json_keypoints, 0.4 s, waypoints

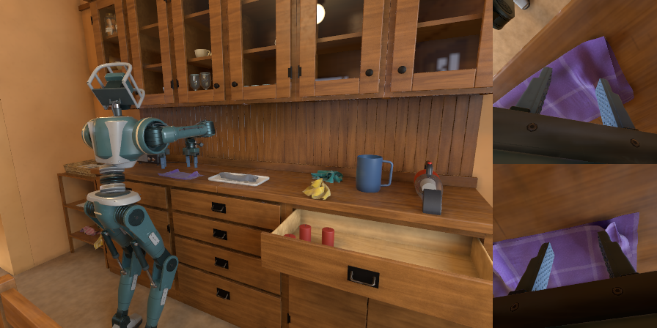R 492 -57 244, 0 0 -100, -5 -100 0, 56. L 383 91 252, 1 0 -100, 79 62 0, 56. Base. Camera -851 -1266 599, 85 50 -20, 50 -87 -3
{"right": {"points": [492.2, -57.0, 364.1, 493.7, -19.4, 244.0, 490.3, -95.5, 244.3]}, "left": {"points": [381.9, 91.4, 371.6, 412.3, 114.3, 251.6, 352.9, 67.6, 251.5]}, "base": [0.0, 0.0, 0.000]}

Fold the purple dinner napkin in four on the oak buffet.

{"right": {"points": [492.2, -41.5, 360.2, 493.8, -3.9, 240.1, 490.3, -80.0, 240.3]}, "left": {"points": [369.7, 74.4, 367.5, 387.7, 107.8, 247.5, 353.3, 40.5, 247.4]}}
